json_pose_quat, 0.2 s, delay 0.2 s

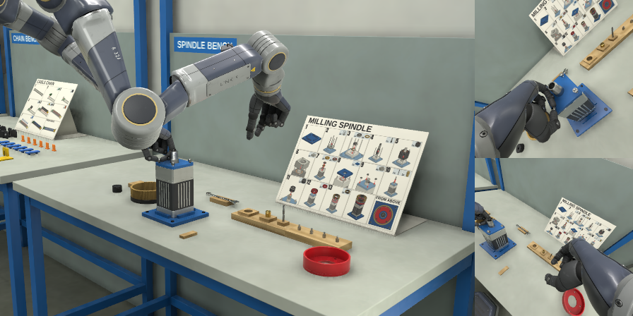R 465 -350 1152, -8 33 -94, 96 26 1, 12, tips 15 28 125, 15 66 125, 6 44 74, -10 40 66, -21 39 60. L 479 35 1010, 0 0 -100, -99 13 0, 0, tips 16 -37 105, 21 -57 108, 7 -45 63, -10 -42 56, -22 -41 51. Base. Camera -478 -1222 1382, 70 68 -22, 70 -71 1
{"right": {"position": [0.465, -0.350, 1.152], "rotation": [0.136, -0.598, -0.783, -0.107], "gripper": 0.012, "thumb": [0.015, 0.028, 0.125], "index": [0.015, 0.066, 0.125], "middle": [0.006, 0.044, 0.074], "ring": [-0.010, 0.040, 0.066], "little": [-0.021, 0.039, 0.060]}, "left": {"position": [0.479, 0.035, 1.010], "rotation": [0.003, -0.661, 0.751, 0.000], "gripper": 0.000, "thumb": [0.016, -0.037, 0.105], "index": [0.021, -0.057, 0.108], "middle": [0.007, -0.045, 0.063], "ring": [-0.010, -0.042, 0.056], "little": [-0.022, -0.041, 0.051]}, "base": [0.000, 0.000, 0.000]}

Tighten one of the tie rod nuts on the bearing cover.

{"right": {"position": [0.465, -0.349, 1.153], "rotation": [0.135, -0.598, -0.783, -0.107], "gripper": 0.011, "middle": [0.006, 0.044, 0.075], "little": [-0.021, 0.039, 0.059]}, "left": {"position": [0.478, 0.036, 1.010], "rotation": [0.001, -0.766, 0.642, -0.003], "gripper": 0.005, "thumb": [0.017, -0.033, 0.106], "index": [0.022, -0.061, 0.108], "middle": [0.007, -0.045, 0.064], "ring": [-0.010, -0.041, 0.057], "little": [-0.021, -0.041, 0.051]}}
